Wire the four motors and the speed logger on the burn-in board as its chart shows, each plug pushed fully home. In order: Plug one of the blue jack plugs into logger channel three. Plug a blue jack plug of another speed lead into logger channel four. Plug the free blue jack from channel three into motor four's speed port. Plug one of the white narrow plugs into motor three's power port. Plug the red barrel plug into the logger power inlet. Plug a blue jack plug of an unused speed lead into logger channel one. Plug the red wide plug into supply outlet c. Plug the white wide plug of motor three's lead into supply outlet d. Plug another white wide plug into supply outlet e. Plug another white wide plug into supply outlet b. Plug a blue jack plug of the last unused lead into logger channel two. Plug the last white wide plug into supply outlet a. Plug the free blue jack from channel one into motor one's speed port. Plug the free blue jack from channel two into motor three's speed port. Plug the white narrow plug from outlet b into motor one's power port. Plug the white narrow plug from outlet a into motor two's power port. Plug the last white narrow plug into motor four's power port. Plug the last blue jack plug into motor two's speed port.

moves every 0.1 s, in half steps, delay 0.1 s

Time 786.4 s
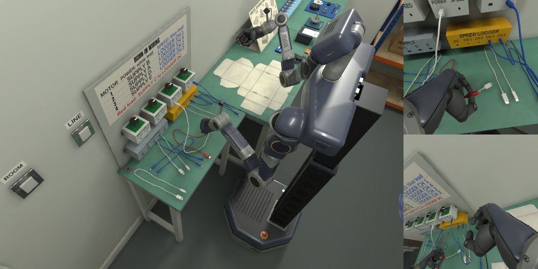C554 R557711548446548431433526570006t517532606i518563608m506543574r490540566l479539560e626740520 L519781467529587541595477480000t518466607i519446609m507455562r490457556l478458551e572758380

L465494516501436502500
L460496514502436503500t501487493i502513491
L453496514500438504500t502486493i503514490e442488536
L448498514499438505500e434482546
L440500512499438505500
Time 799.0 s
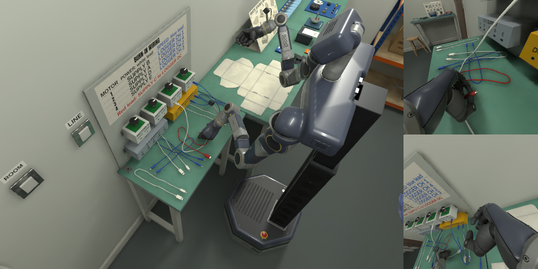C554 R556711548446548431433526570006t517532606i518563608m506543574r490540566l479539560e626740520 L506800465459587526552499585000t515465606i519446609m507455562r490457556l478458550e558753400

L501516497
L499510498
L499506498
hold
hold
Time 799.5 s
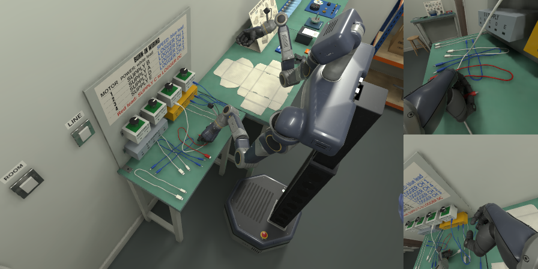C554 R557711548446548431433526570006t517532606i518563608m506543574r490540566l479539560e626740520 L505804465459588525552499586000t515465606i519446609m507455562r490457556l478458551e558753400

hold
L501498497t501496498i501505497
L501496497t500499500i500501500
Lt500501500i500499500
Lt500503500i500497499
